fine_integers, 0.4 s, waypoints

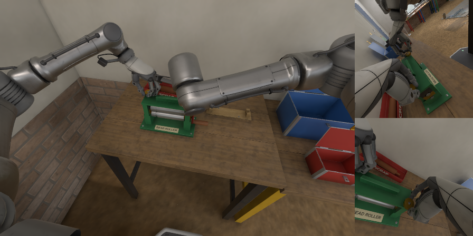R 572 32 162, -1 0 -100, 95 -30 -1, 9, tips 16 36 133, 29 72 136, 5 51 126, -11 47 60. L 619 224 159, 0 1 -100, 10 99 1, 13, tips 16 -37 133, 21 -58 132, 5 -73 136, -12 -65 131. Base. Head 9 47. Camera 126 12 574, 67 11 -74, 16 -99 0
57217,3153,16171,-25266,-18607,125,921,1623,3586,13310,2855,7161,13551,545,5093,12556,-1082,4675,6027,61897,22355,15904,-1645,-31334,-96,1289,1639,-3654,13259,2148,-5820,13199,534,-7306,13570,-1210,-6455,13132,0,0,0,1636,8284

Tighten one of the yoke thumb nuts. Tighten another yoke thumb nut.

57627,4222,16293,-28346,-13520,72,0,2215,7746,11026,2239,4591,12535,568,5219,12726,-1080,4682,6027,63016,22194,15981,-3297,-31280,31,11,2139,-7654,11059,2191,-4497,12520,584,-5597,12962,-1111,-5948,12894,16,6,3,1640,8282
